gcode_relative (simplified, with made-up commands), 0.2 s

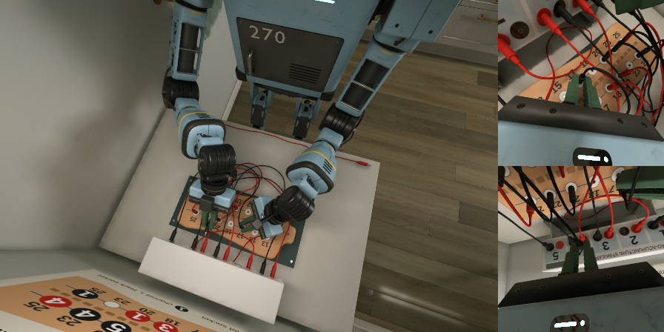R 559 -75 151, 68 0 -73, 0 100 0, 11. L 531 18 73, 41 -58 -71, -81 -58 0, 11. Base. Camera 580 85 836, -30 -14 -94, -31 95 -5

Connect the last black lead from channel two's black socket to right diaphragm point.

T1 G91 G1 X0.0 Y0.0 Z0.0 A0.0 B0.0 C0.0 S0.0
T2 G91 G1 X0.7 Y-1.3 Z-4.1 A0.0 B0.0 C0.0 S0.0
